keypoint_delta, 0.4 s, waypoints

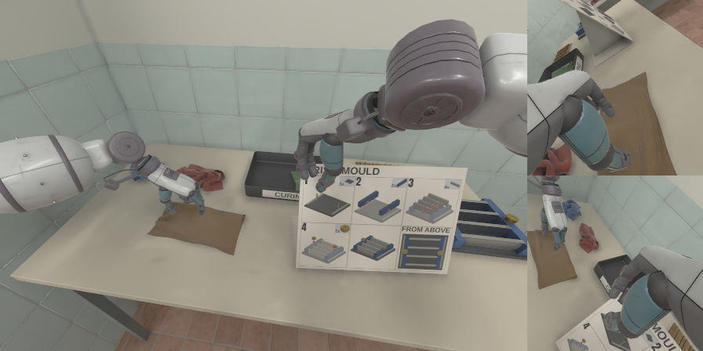R 108 287 334, 0 100 0, -44 0 90, 25, tips 21 35 153, 29 81 155, 6 81 155. L -246 517 439, 0 100 0, -100 0 -1, 42, tips 22 -15 153, 21 -101 155, 9 -54 93. Base. Head 6 40. Camera 589, 0 64 77, 100 0 0

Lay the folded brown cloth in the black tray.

R539460497508499499494499501t500500500i500500500m500500501 L522512498504501514492501485t500500500i500500500m500500499 B500500500
